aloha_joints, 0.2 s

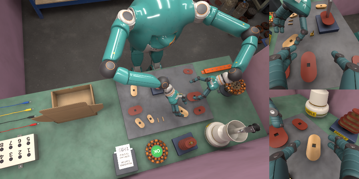R joints 103 54 -87 108 -136 38 -40, 590 15 69, 59 53 -61, 75 -65 16, 76, tips 0 -47 146, 12 46 147, -12 46 147. L joints 88 73 -65 101 -53 59 -154, 494 113 95, -4 -69 -72, -98 16 -10, 96, tips 0 57 146, 12 -56 147, -12 -56 147. Torso joints 437. Base. Camera 742 -404 1062, -31 15 -94, 23 97 8
[1.541, 1.275, -1.136, 1.757, -0.931, 1.037, -2.694, 0.76, 0.000, 0.057, 0.146, 0.012, -0.056, 0.147, -0.012, -0.056, 0.147, 1.801, 0.950, -1.520, 1.892, -2.373, 0.663, -0.696, 0.60, 0.000, -0.047, 0.146, 0.012, 0.046, 0.147, -0.012, 0.046, 0.147, 0.437, 0.000, 0.000, 0.000]

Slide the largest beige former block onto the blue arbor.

[1.506, 1.250, -1.131, 1.648, -0.924, 1.095, -2.815, 0.77, 0.000, 0.057, 0.146, 0.012, -0.057, 0.147, -0.012, -0.057, 0.147, 1.802, 0.953, -1.519, 1.896, -2.372, 0.665, -0.696, 0.68, 0.000, -0.052, 0.146, 0.012, 0.050, 0.147, -0.012, 0.050, 0.147, 0.437, 0.000, 0.000, 0.000]
